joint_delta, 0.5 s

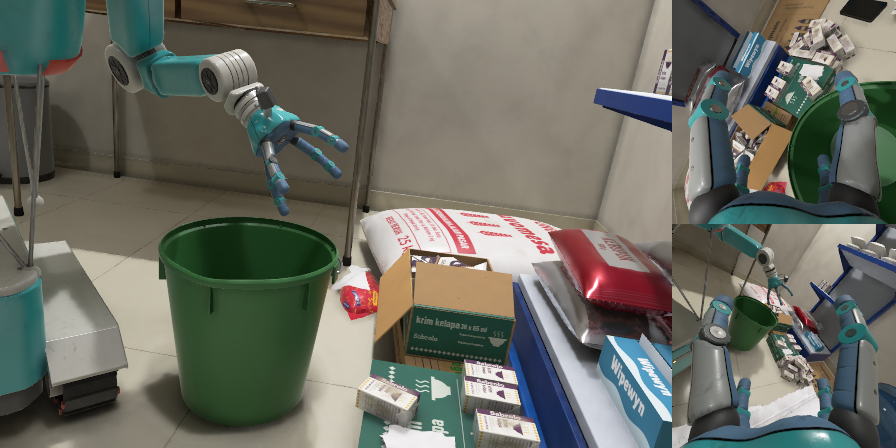R joints 38 34 -9 103 116 -78 27, 446 -111 495, -21 97 -9, 96 19 -19, 126, tips 0 -73 123, 72 0 123, 0 72 123, -72 0 123. L joints -22 12 19 141 9 -46 113, 334 466 382, 72 31 -62, 40 -92 1, 126, tips 0 73 123, 73 0 123, 0 -73 123, -73 0 123. Torso joints 16. Camera 970 23 567, -75 59 -31, 59 80 10

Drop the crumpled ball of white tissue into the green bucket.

L507507506498504494502500t500500500i500500500m500500500r500500500
